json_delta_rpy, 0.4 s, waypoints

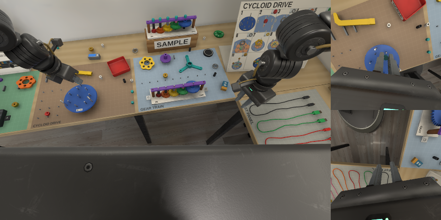R 380 -299 121, 0 0 -100, 89 45 0, 24. L 488 363 122, 24 -9 -97, -39 -92 0, 13. Base. Camera 111 0 633, 42 0 -91, -1 -100 0

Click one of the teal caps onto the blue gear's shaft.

{"right": {"position": {"x": -0.4, "y": -0.6, "z": -1.0}, "rotation": {"roll": 0.0, "pitch": 0.1, "yaw": 0.0}}, "left": {"position": {"x": 4.7, "y": -159.5, "z": -1.4}, "rotation": {"roll": -0.1, "pitch": 0.0, "yaw": -21.1}, "grip": 0.00}, "base": {"forward": 0.1, "left": 0.0, "turn_left": 0.0}}
